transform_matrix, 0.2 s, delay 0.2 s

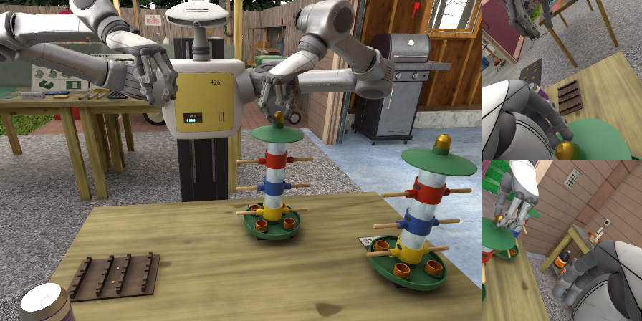R 525 -127 382, 18 19 -96, 67 69 26, 38, tips 14 24 134, 26 78 135, 7 78 136, -11 43 71. L 536 145 331, 0 1 -100, -21 98 2, 23, tips 15 -31 134, 26 -70 135, 6 -70 135, -11 -47 60. Base. Camera 1180 -80 513, -89 18 -41, 20 98 1
right matrix: -0.719 0.670 0.185 0.525 0.695 0.694 0.188 -0.127 -0.002 0.264 -0.965 0.382; gripper: 0.038; thumb: 0.014 0.024 0.134; index: 0.026 0.078 0.135; middle: 0.007 0.078 0.136; ring: -0.011 0.043 0.071
left matrix: -0.978 -0.208 -0.003 0.536 -0.208 0.978 0.015 0.145 0.000 0.015 -1.000 0.331; gripper: 0.023; thumb: 0.015 -0.031 0.134; index: 0.026 -0.070 0.135; middle: 0.006 -0.070 0.135; ring: -0.011 -0.047 0.060
base: 0.000 0.000 0.000

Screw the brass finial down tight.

right matrix: -0.719 0.670 0.185 0.526 0.695 0.694 0.187 -0.128 -0.003 0.263 -0.965 0.382; index: 0.025 0.078 0.135
left matrix: -0.528 -0.849 -0.005 0.535 -0.849 0.528 0.001 0.144 0.002 0.005 -1.000 0.331; gripper: 0.026; thumb: 0.015 -0.029 0.134; index: 0.026 -0.072 0.135; middle: 0.006 -0.071 0.134; ring: -0.011 -0.044 0.067
